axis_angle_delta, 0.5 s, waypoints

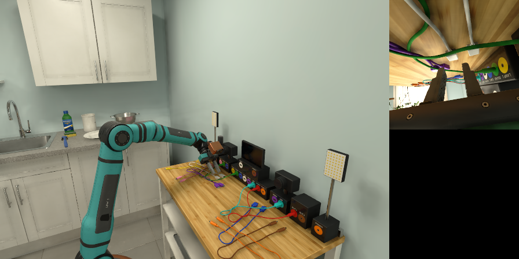R 746 -89 903, -7 -76 -65, 100 -10 0, 29. Camera -49 -910 1482, 60 76 -27, 78 -62 -3

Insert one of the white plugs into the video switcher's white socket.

position: 0.1 -0.8 -2.7
